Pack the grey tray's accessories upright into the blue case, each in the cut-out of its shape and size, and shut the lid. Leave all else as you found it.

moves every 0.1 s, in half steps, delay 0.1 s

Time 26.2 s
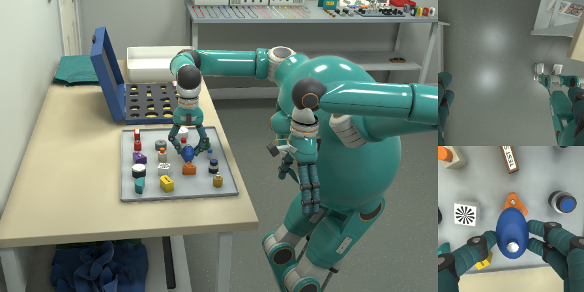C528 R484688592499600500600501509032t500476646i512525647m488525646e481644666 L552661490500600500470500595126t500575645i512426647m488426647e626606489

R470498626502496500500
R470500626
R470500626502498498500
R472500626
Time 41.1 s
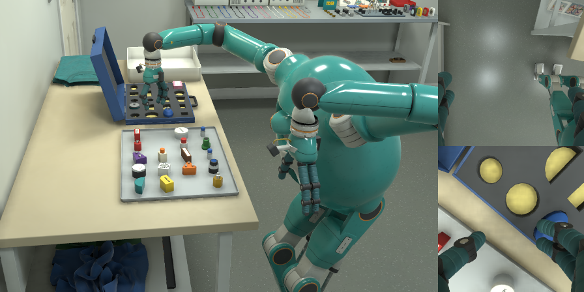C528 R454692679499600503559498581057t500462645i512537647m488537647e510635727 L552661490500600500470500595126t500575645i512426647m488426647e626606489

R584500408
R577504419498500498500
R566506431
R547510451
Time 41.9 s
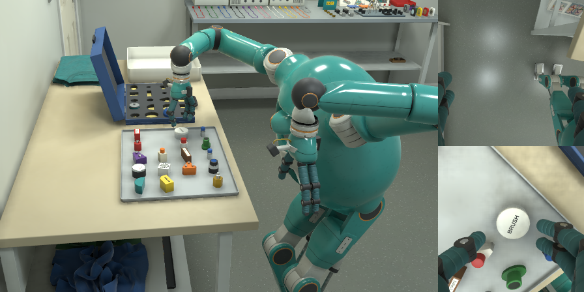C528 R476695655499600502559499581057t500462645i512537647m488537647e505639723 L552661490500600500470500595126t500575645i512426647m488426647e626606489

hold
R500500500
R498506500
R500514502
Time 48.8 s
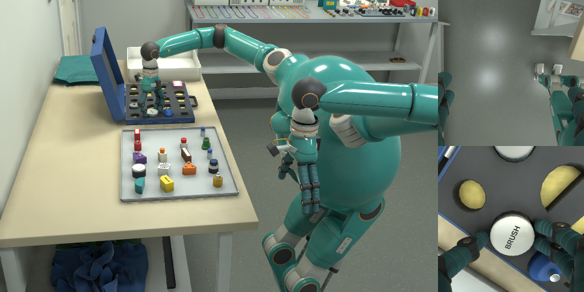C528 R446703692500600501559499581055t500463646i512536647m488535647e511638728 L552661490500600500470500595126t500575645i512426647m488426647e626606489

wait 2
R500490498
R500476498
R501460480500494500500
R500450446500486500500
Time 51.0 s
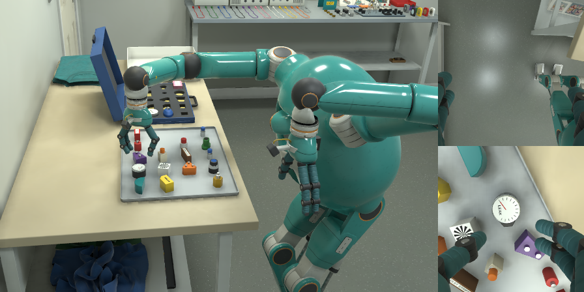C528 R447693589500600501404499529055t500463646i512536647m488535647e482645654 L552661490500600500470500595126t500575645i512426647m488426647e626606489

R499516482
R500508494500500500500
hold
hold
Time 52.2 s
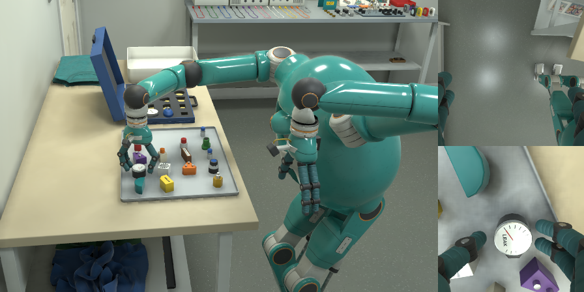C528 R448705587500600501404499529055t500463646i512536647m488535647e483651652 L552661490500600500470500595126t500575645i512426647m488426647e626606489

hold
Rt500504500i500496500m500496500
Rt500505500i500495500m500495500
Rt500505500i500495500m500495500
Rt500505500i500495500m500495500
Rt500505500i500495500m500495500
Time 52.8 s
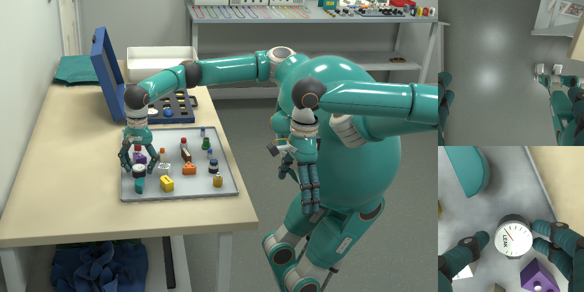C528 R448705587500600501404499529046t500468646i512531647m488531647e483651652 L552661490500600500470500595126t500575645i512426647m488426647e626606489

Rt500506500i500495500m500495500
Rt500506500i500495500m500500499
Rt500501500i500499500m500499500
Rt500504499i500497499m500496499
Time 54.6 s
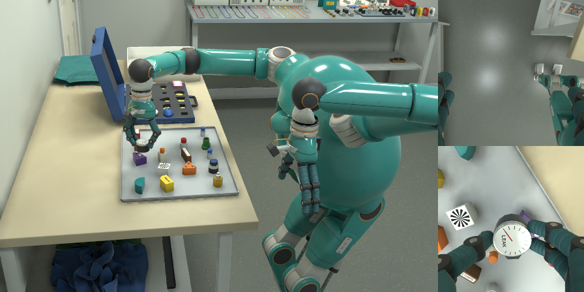C528 R450687607499600501413498550037t500473645i512526647m488527647e482643677 L552661490500600500470500595126t500575645i512426647m488426647e626606489

R517496627500568498500
R517498629500568498500
R517500629502568498500
R517500627502568498500
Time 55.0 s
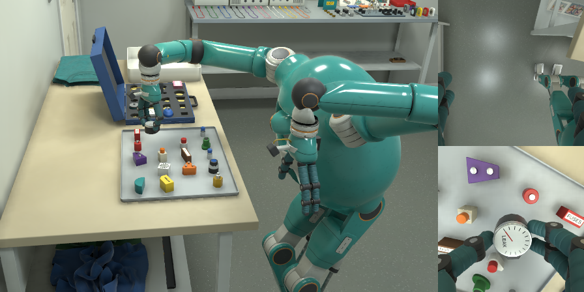C528 R454686635499600501448499585037t500473645i512526647m488527647e490642702 L552661490500600500470500595126t500575645i512426647m488426647e626606489

R517500627502568498500
R517498627500566498500
R517498629500566498500
R517498627502566500500
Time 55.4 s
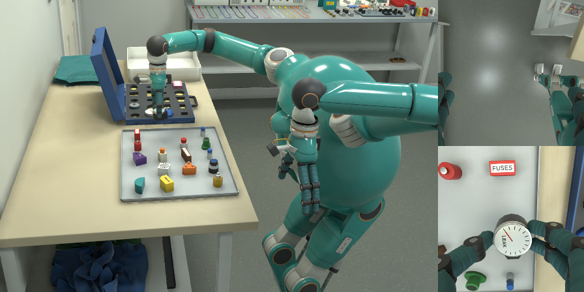C528 R457686659500600501490499599037t500473645i512526647m488527647e500638718 L552661490500600500470500595126t500575645i512426647m488426647e626606489

R517500627502566500500
R515500627500566500500
R515498627500568500500
R517498627500568500500
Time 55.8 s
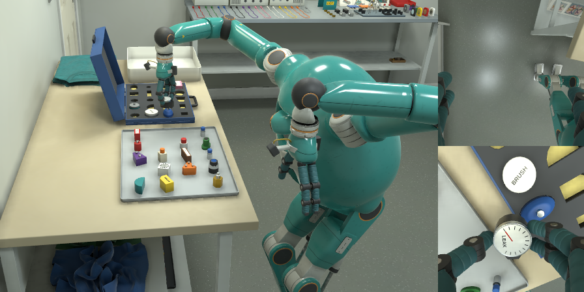C528 R460687686501600501539499592037t500473645i512526647m488527647e519629733 L552661490500600500470500595126t500575645i512426647m488426647e626606489

R517498627502566500500
R517498627502566500500
R515500627500566500500
R515502629500564500500e538476503
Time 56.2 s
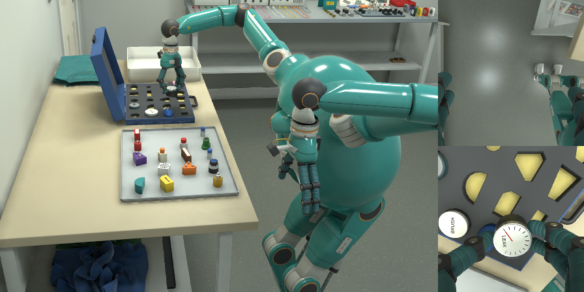C528 R464686714501600501578499562037t500473645i512526647m488527647e534618737 L552661490500600500470500595126t500575645i512426647m488426647e626606489

R516508625502556500500e528488504
R516516619502546500500
R513528599502532500500
R509540576500518500500
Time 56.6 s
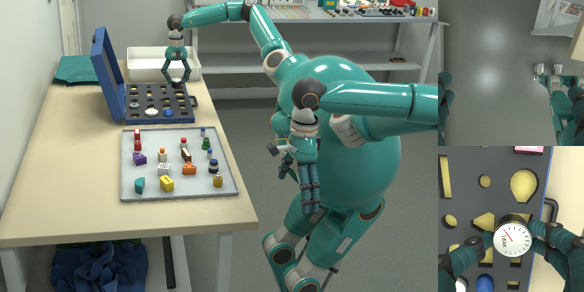C528 R468689743501600500598499521037t500473645i512526647m488527647e540614738 L552660490500600500470500595126t500575645i512426647m488426647e626606489

R505540542
R503532518
R502518504502500500500
R500506500
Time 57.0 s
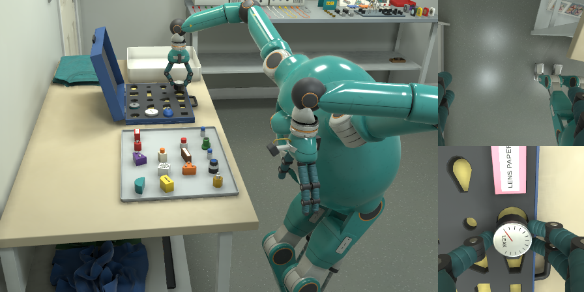C528 R469696751501600500599499516037t500473645i512526647m488527647e538616738 L552661490500600500470500595126t500575645i512426647m488426647e626606489

hold
hold
R500500500
R500504500
R500508500
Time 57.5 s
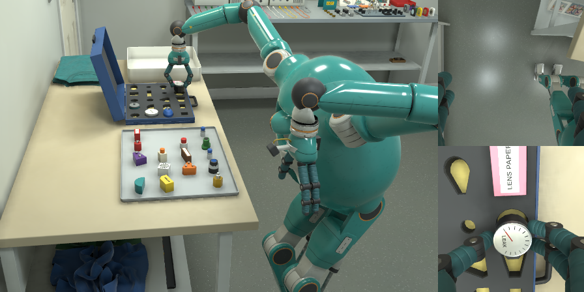C528 R469697752501600501599499516037t500473645i512526647m488527647e538616738 L552661490500600500470500595126t500575645i512426647m488426647e626606489

R498510500
R498510500
R500508500
R502508500
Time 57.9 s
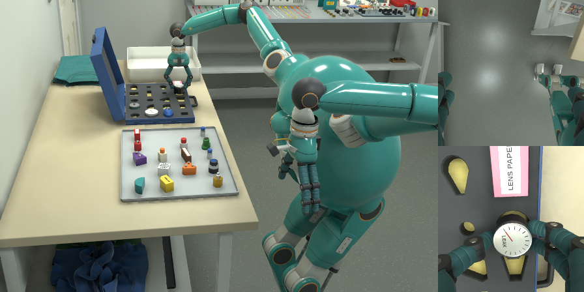C528 R468699752501600501599499516037t500473645i512526647m488527647e537617738 L552661490500600500470500595126t500575645i512426647m488426647e626606489

R502510500
R500510500
R498510500
R498508500
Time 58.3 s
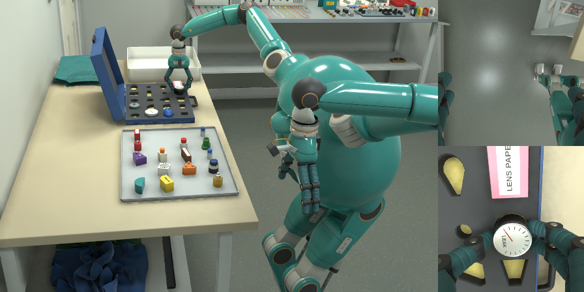C528 R469702752501600501599498516037t500473645i512526647m488527647e537617738 L552661490500600500470500595126t500575645i512426647m488426647e626606489

R500508500
R500506500
R500504498
hold
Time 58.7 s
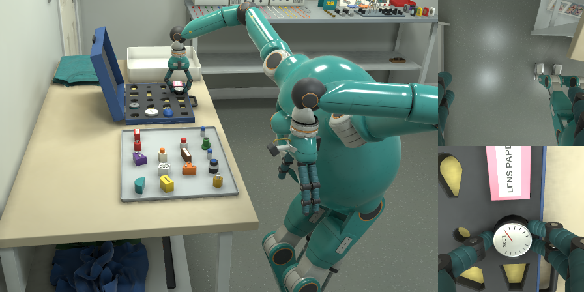C528 R469703752501600501599499516037t500473645i512526647m488527647e536618738 L552661490500600500470500595126t500575645i512426647m488426647e626606489

hold
Rt500505499i500496499m500496499
R500500500t500501500i500499500m500500501
Rt500498500i500502500m500502500
Rt500497500i500503500m500503500
Rt500496500i500504500m500504500
Rt500495500i500505500m500506500
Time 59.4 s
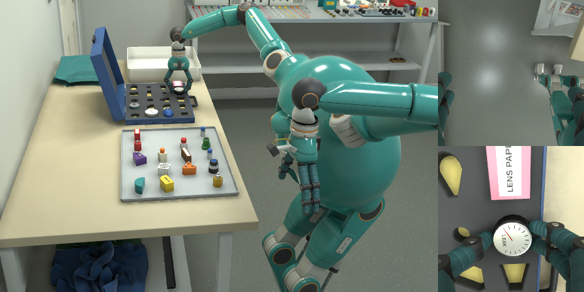C528 R469703752501600501599498516041t500471646i512529647m488529647e536618738 L552661490500600500470500595126t500575645i512426647m488426647e626606489

Ri500505500
Ri500503500m500505500
hold
hold
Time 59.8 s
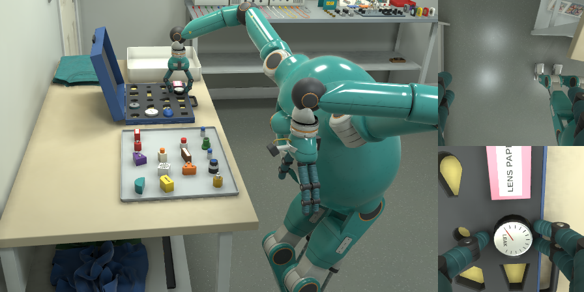C528 R469703752501600501599499516050t500466646i512533647m488534647e536618738 L552661490500600500470500595126t500575645i512426647m488426647e626606489

R500492500m500503500
R502476498
R503458478m500501500
R504448446500498500500m500498500
R508454413500496500500
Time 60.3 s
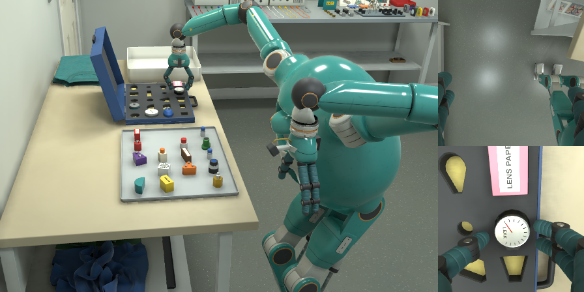C528 R469697748501600501599499516051t500466646i512533647m488536647e539614738 L552661491500600500470500595126t500575645i512426647m488426647e626606489

R511474389500492500500
R514490375498490500500e506496500
R513496371498488498500m500499500e496508502
R513498369498486498500
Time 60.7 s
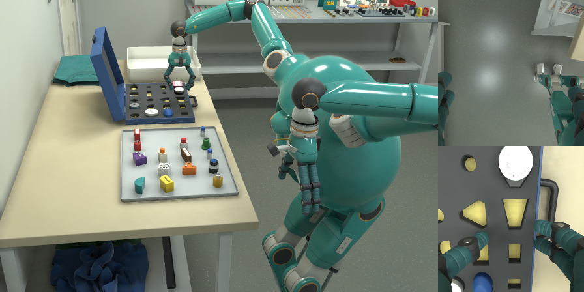C528 R472692724501600501597499522050t500466646i512533647m488534647e541613737 L552661490500600500470500595126t500575645i512426647m488426647e626606489

R513502369500486500500
R513502371498486500500
R513502371498486500500
R513500371498486500500
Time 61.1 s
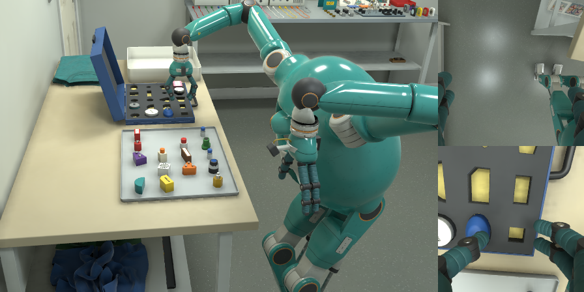C528 R474692700501600501595499531050t500466646i512533647m488534647e536616737 L552661490500600500470500595126t500575645i512426647m488426647e626606489

R513500371498486498500
R513500371500486498500e408566468
R513502371500486500500
R513500371500486500500
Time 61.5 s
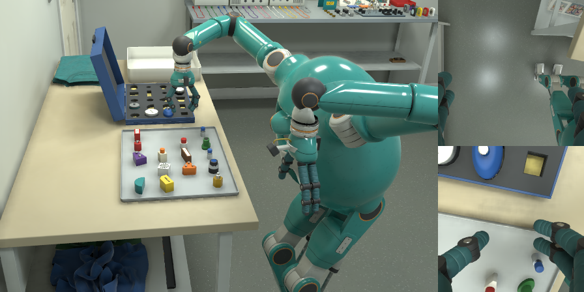C528 R477692672500600501591499541050t500466646i512533647m488534647e519629733 L552660490500600500470500595126t500575645i512426647m488426647e626606489

R513502371498486500500
R513500371498486500500
R513502371500486500500
R513502371500486500500e428528385
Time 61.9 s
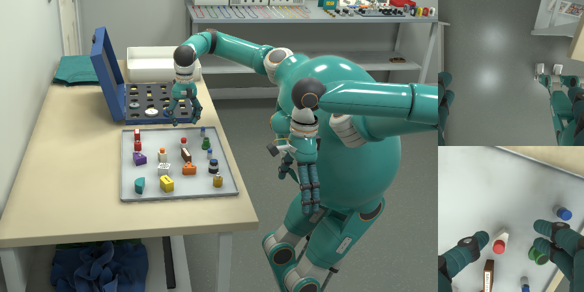C528 R479692644499600501586500550050t500466646i512533647m488534647e498642716 L552661490500600500470500595126t500575645i512426647m488426647e626606489

R515500371500486500500
R513500373500488500500
R513500373498488500500
R512502383498490500500e477486389
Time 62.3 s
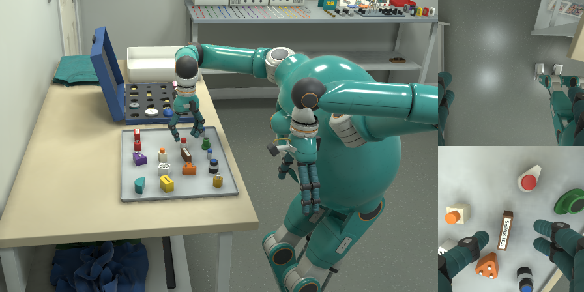C528 R482692616499600502581499559050t500466646i512533647m488534647e484647689 L552661490500600500470500595126t500575645i512426647m488426647e626606489

R511504401e488478407
R507508427e495492432
R505516456
R501518480
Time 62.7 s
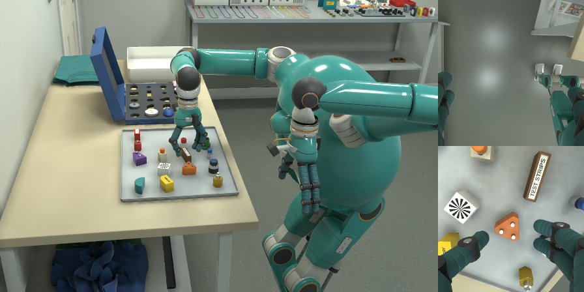C528 R485693595499600502578499562050t500466646i512533647m488534647e481645668 L552660490500600500470500595126t500575645i512426647m488426647e626606489

R500510494
hold
hold
hold
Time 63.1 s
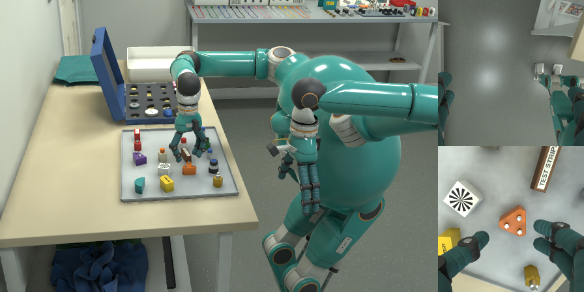C528 R485695592499600501578500562050t500466646i512533647m488534647e481646666 L552661490500600500470500595126t500575645i512426647m488426647e626606489

hold
R500508500500498500500
R500520502
R502534502
R500542502
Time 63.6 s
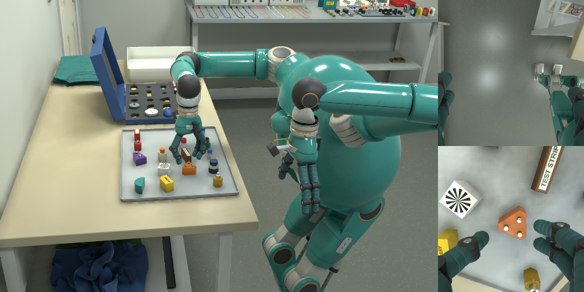C528 R485699592499600501578500563050t500466646i512533647m488534647e481648666 L552661490500600500470500595126t500575645i512426647m488426647e626606489

R500536500
R500524500
hold
hold
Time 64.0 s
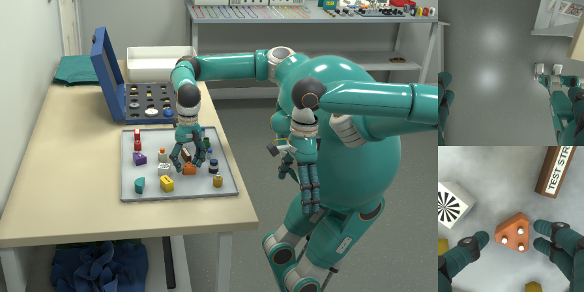C528 R485705592499600501578500563050t500466646i512533647m488534647e481652666 L552661490500600500470500595126t500575645i512426647m488426647e626606489

hold
Rt500505500i500495500m500495500
hold
Rt500505500i500495500m500495500
Rt500505500i500495500m500495500
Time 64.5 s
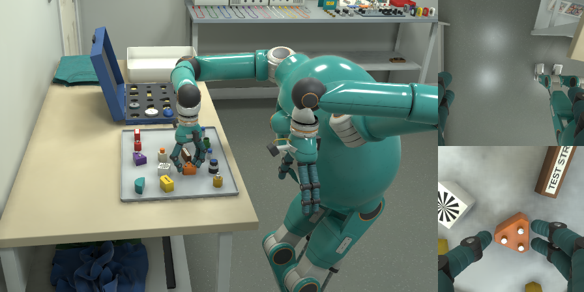C528 R485704592499600501578500563042t500470646i512529647m488529647e481651666 L552661490500600500470500595126t500575645i512426647m488426647e626606489

Rt500505500i500495500m500495500
Rt500505500i500495500m500495500
Rt500502500i500499500m500499500
Rt500505498i500497499m500497499
Rt500508497i500494498m500494498
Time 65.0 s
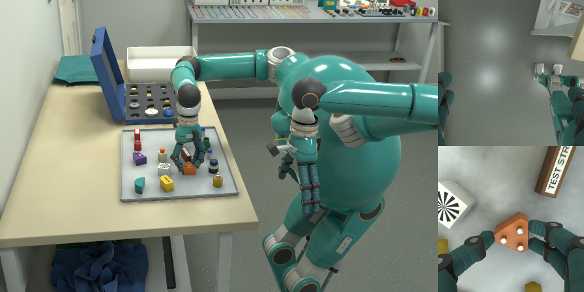C528 R485704592499600501578500563037t500473646i512527647m488527647e481651666 L552661490500600500470500595126t500575645i512426647m488426647e626606489

Rt500509497i500493498m500493498
Rt500509497i500492498m500493498
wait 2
R500484500t500509498
R498464506
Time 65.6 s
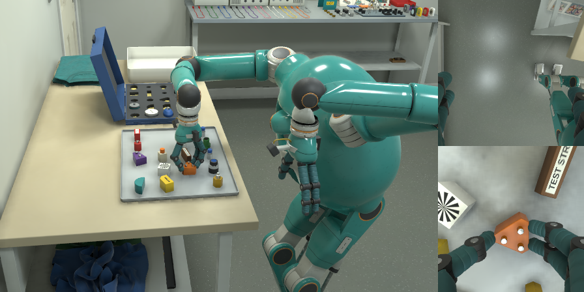C528 R485704592499600501578500563035t500474645i512526647m488526646e481651666 L552661490500600500470500595126t500575645i512426647m488426647e626606489

R494440526500502500500
R488430553500504500500
R482436585500506500500
R477454612500510500500
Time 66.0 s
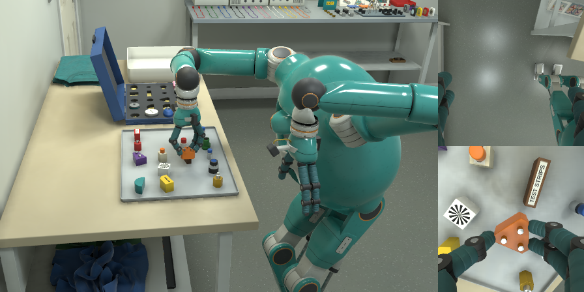C528 R483691600499600501579501561035t500474645i512526647m488526646e481645672 L552661490500600500470500595126t500575645i512426647m488426647e626606489

R472474626502514500500
R473486628502516498500
R473496628500516498500
R470498626500516500500
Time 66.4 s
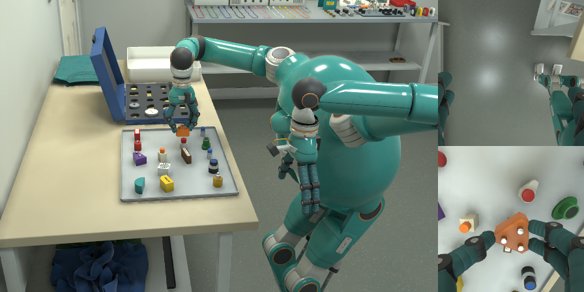C528 R477686630499600501586500552035t500474645i512526647m488526646e490640703 L552661490500600500470500595126t500575645i512426647m488426647e626606489

R473498628502514500500e567474602
R473500628502514498500e574464593
R473500628500516498500
R471498628502516500500
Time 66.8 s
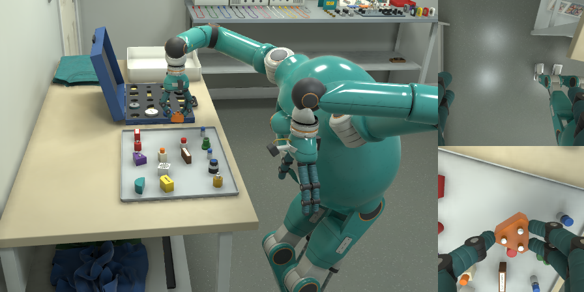C528 R471686655501600501590499543035t500474645i512526647m488526646e501635719 L552661490500600500470500595126t500575645i512426647m488426647e626606489

R471498628502516500500
R470500626502516500500
R471500628502516500500
R471500628500514500500
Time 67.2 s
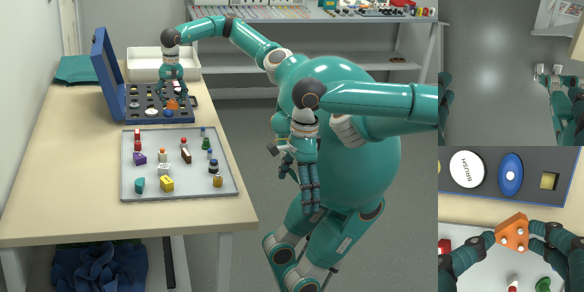C528 R465686682501600501595498532035t500474645i512526647m488526646e518628732 L552661490500600500470500595126t500575645i512426647m488426647e626606489

R473500628500514500500
R473502628502516500500
R472508626502514500500
R472516620502512500500
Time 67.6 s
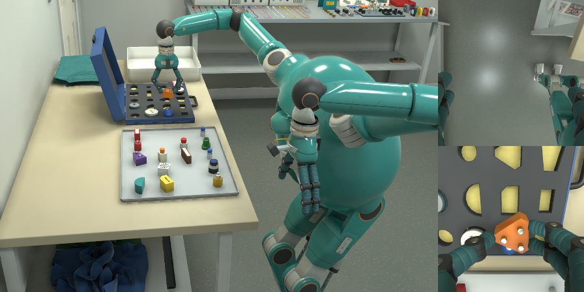C528 R459687713502600501598498520035t500474645i512526647m488526646e528623736 L552661490500600500470500595126t500575645i512426647m488426647e626606489

R479530602502508500500
R485540575502506502500
R491542543
R495534518
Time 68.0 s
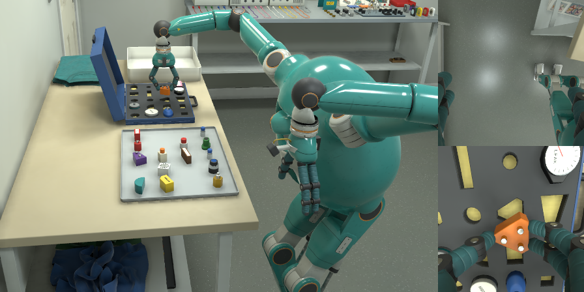C528 R455694730502600501599498515035t500474645i512526647m488526646e527624736 L552661490500600500470500595126t500575645i512426647m488426647e626606489

R498520504
hold
hold
hold
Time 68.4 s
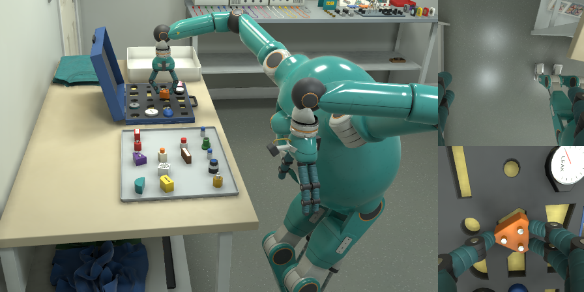C528 R455697731502600501599498515035t500474645i512526647m488526646e527625736 L552661490500600500470500595126t500575645i512426647m488426647e626606489

R500502500
R500506500
R500508500
R502508500
R502510500
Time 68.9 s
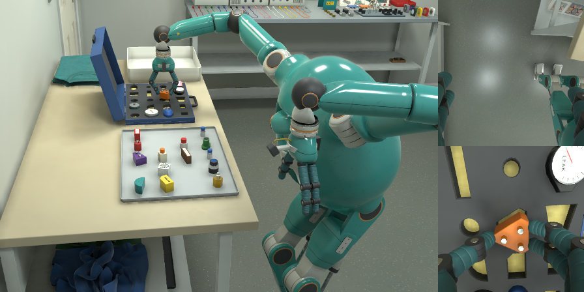C528 R455698731502600501599498515035t500474645i512526647m488526646e527625736 L552661490500600500470500595126t500575645i512426647m488426647e626606489

R500510500
R500510498
R500510500
R500510500
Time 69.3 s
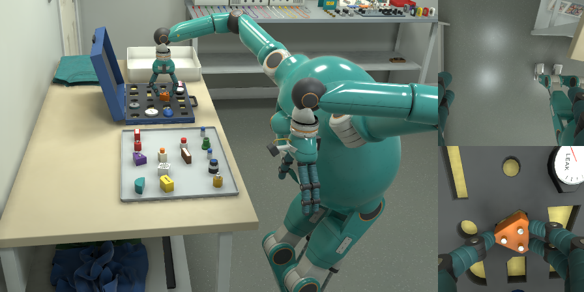C528 R455700731502600501599498515035t500474645i512526647m488526646e527626736 L552661490500600500470500595126t500575645i512426647m488426647e626606489

R500510500
R500510500
R500510500
R500508500
